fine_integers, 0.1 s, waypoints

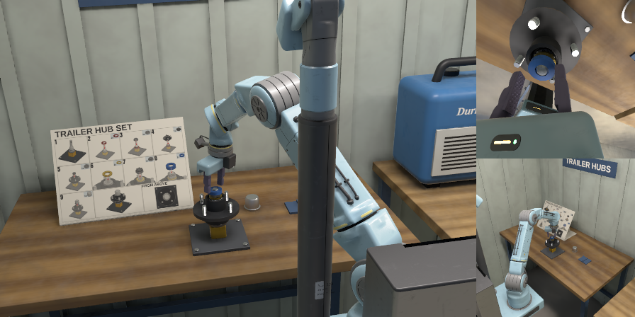R 599 255 174, 8 8 -99, 71 -71 0, 47. Base. Camera -688 385 791, 91 -13 -39, -16 -99 -4
59888,25536,17426,-28616,-11808,-1687,4664,0,0,0

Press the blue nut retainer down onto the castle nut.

59770,26233,17426,-28659,-11796,-1593,2300,-24,-2,0
